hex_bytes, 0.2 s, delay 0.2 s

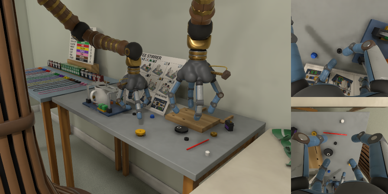R 176 305 796, 0 100 0, -100 0 2, 101, tips 0 -60 178, 60 0 179, 0 60 179, -60 0 179. L -54 419 1097, 0 100 0, -98 0 -21, 30, tips 0 25 163, 146 0 157, 0 -25 163, -143 0 160. Base. Camera 452, 0 31 95, 100 -1 0

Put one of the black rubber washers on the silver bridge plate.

8008008008008008007BD8008008008008008008008008008008008008007FB89A7F780B7FFD7E800800800800800800800800800800800800800800800
